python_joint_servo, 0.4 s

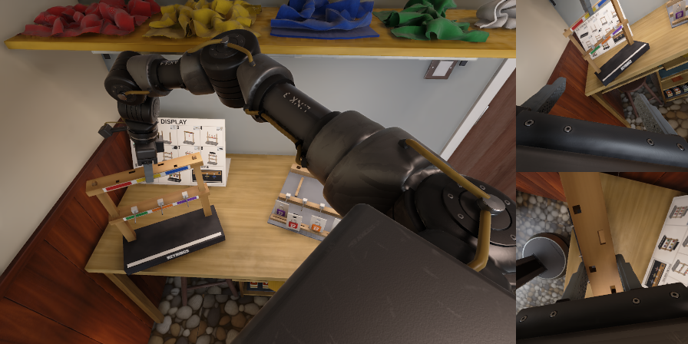R joints 95 16 -110 56 -66 19 -114, 681 -191 312, 8 18 -98, 93 -38 0, 43. L joints -27 34 -24 139 -5 -26 150, 342 138 268, 75 -59 -30, -59 -40 -69, 110. Torso joints 928. Base. Head -45 46. Camera 108 -57 825, 49 -49 -72, -71 -71 0
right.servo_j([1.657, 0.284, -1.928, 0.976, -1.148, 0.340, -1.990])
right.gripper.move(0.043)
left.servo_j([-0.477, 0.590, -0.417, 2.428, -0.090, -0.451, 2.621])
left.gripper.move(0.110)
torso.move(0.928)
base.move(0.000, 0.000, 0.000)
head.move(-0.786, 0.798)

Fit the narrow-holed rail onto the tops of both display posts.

right.servo_j([1.645, 0.278, -1.934, 0.961, -1.138, 0.340, -1.997])
right.gripper.move(0.023)
left.servo_j([-0.476, 0.589, -0.417, 2.427, -0.090, -0.452, 2.622])
head.move(-0.788, 0.798)
